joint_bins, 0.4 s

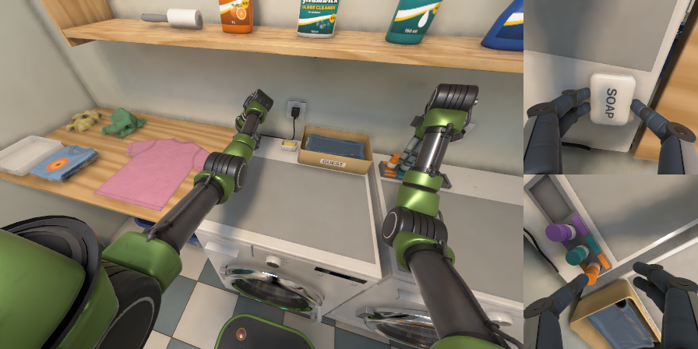R joints 8 58 77 -11 -96 -168, 748 -340 139, 0 0 -100, -90 43 0, 62, tips 0 -40 145, 12 39 146, -12 39 146. L joints -1 66 37 -40 -101 -92, 793 280 17, 7 -2 -100, -8 100 -2, 53, tips 0 35 145, 12 -35 146, -12 -35 147. Torso joints 427. Base. Camera 113 21 583, 66 19 -73, 27 -96 0

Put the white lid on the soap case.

128 128 128 128 128 128 126 128 128 128 128 128 128 128 128 128 128 128 133 127 125 123 78 128 128 128 128 128 128 128 128 128 128 128 128 128
